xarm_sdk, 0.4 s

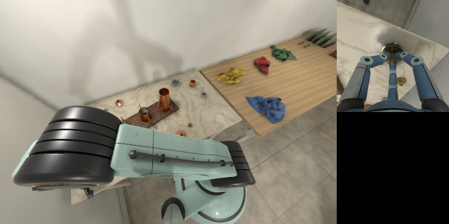R 196 516 30, -1 0 -100, 16 99 -1, 10, tips 0 -14 147, 11 6 147, -11 6 147. Base. Camera 30 182 701, 47 -22 -86, -42 -91 0
arm.set_servo_cartesian([195.9, 516.3, 30.5, -179.7, -0.3, 170.5])
arm.set_gripper_position(60)
arm.move_thumb(0.0, -14.0, 146.6)
arm.move_index(11.2, 6.3, 146.9)
arm.move_middle(-10.7, 6.1, 146.8)
base.move(0.0, 0.0, 0.0)

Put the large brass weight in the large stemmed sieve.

arm.set_servo_cartesian([195.7, 516.0, 20.9, -179.8, -0.4, 170.6])
arm.set_gripper_position(0)
arm.move_thumb(0.0, -13.6, 146.1)
arm.move_index(10.2, 5.6, 146.3)
arm.move_middle(-9.6, 5.5, 146.3)
base.move(-0.2, 0.2, 0.0)
